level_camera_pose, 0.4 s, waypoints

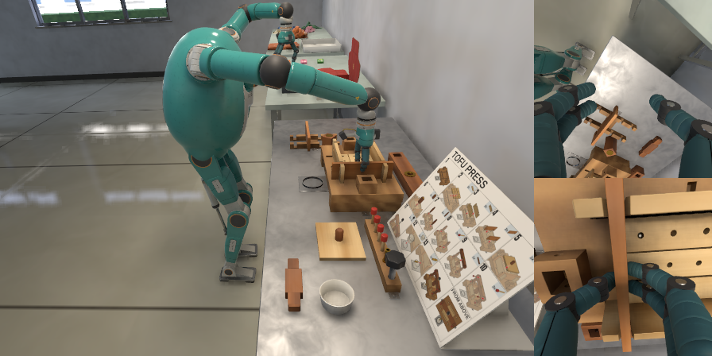R 300 556 999, 2 100 2, 6 -3 100, 6, tips 0 -13 144, 12 10 146, -12 10 146. L 84 350 1750, 0 100 0, 88 0 48, 60, tips 0 39 146, 12 -38 147, -12 -38 147. Base. Camera 1418, -2 51 86, 100 5 0
R575639500502600502506497600006t500500500i500500500m500500500 L521587687500600500588500548060t500500500i500500500m500500500 B500500500

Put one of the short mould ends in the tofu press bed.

R575639500501600504506496600013t500496501i500504500m500504501 L521588688500600500588500548061i500501501m500501500
